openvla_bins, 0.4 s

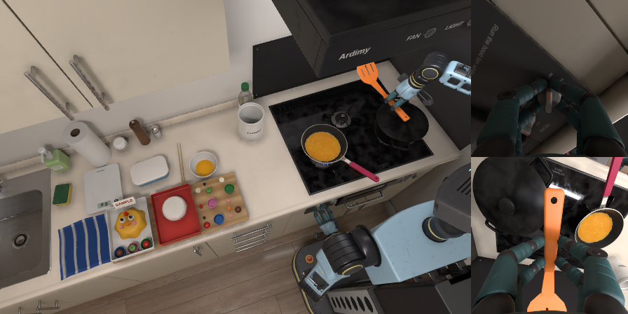R 621 -215 1092, -4 33 94, -83 52 -21, 15, tips 19 -13 130, 19 18 131, -19 15 131, -19 -14 130. L 405 240 1343, -30 -84 45, -66 -16 -74, 3, tips 19 8 128, 19 -11 130, -19 -17 131, -19 16 131. Base. Camera 2061, -5 -45 -89

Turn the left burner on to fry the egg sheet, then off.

128 128 128 128 128 128 1 128 128 128 128 128 128 128 128 128 128 128 128 128 128 128 128 128 128 0 128 128 128 128 128 128 128 128 128 128 128 128 128 128 128
